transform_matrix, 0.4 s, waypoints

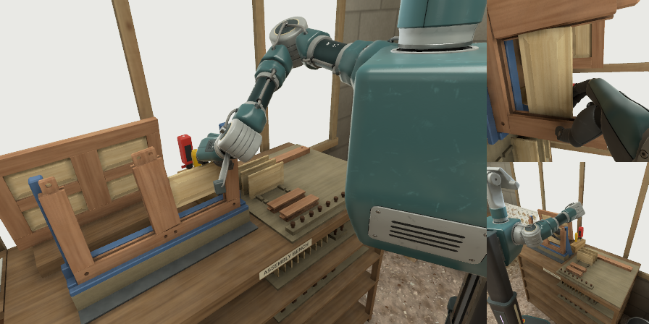R 497 -185 227, 20 -69 -69, 98 13 15, 43, tips 15 18 124, 24 76 125, 6 76 126, -10 40 67, -22 39 59. Base. Camera 69 388 567, 47 -77 -43, -87 -49 -8
matrix: 0.014 0.980 0.199 0.497 0.711 0.130 -0.691 -0.185 -0.703 0.152 -0.694 0.227; gripper: 0.043; thumb: 0.015 0.018 0.124; index: 0.024 0.076 0.125; middle: 0.006 0.076 0.126; ring: -0.010 0.040 0.067; little: -0.022 0.039 0.059
base: 0.000 0.000 0.000

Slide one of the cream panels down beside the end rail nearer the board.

matrix: 0.015 0.980 0.199 0.498 0.711 0.130 -0.691 -0.189 -0.703 0.152 -0.695 0.228; gripper: 0.033; thumb: 0.015 0.023 0.124; index: 0.024 0.071 0.125; middle: 0.006 0.071 0.124; ring: -0.010 0.040 0.066; little: -0.021 0.039 0.059
